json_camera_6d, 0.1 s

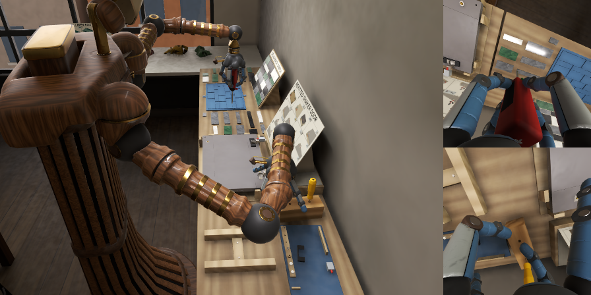R 231 181 1417, 1 82 57, 82 -34 46, 30, tips 0 -29 163, 146 0 157, 0 21 163, -146 0 158. L 65 -366 1957, -1 82 57, -93 -23 30, 35, tips 0 29 176, 27 -2 176, -1 -25 176, -27 0 176. Base. Camera 1097, -1 -82 -57
{"right": {"position": [0.231, 0.181, 1.417], "rotation": [-0.568, -0.467, 0.678, 0.823, -0.335, 0.458], "gripper": 0.030, "thumb": [0.000, -0.029, 0.163], "index": [0.146, 0.000, 0.157], "middle": [0.000, 0.021, 0.163], "ring": [-0.146, 0.000, 0.158]}, "left": {"position": [0.065, -0.366, 1.957], "rotation": [-0.380, 0.522, -0.764, -0.925, -0.226, 0.305], "gripper": 0.035, "thumb": [0.000, 0.029, 0.176], "index": [0.027, -0.002, 0.176], "middle": [-0.001, -0.025, 0.176], "ring": [-0.027, 0.000, 0.176]}, "base": [0.000, 0.000, 0.000]}

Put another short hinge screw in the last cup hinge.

{"right": {"position": [0.236, 0.194, 1.407], "rotation": [-0.538, -0.475, 0.696, 0.843, -0.315, 0.436], "gripper": 0.023, "thumb": [0.000, -0.024, 0.163], "index": [0.146, 0.000, 0.157], "middle": [0.000, 0.019, 0.163], "ring": [-0.146, 0.000, 0.157]}, "left": {"position": [0.065, -0.366, 1.956], "rotation": [-0.379, 0.522, -0.764, -0.925, -0.227, 0.305], "gripper": 0.020, "thumb": [-0.001, 0.009, 0.165], "index": [-0.003, -0.005, 0.158], "middle": [-0.001, 0.010, 0.151], "ring": [0.008, -0.003, 0.152]}, "base": [0.000, 0.000, 0.000]}
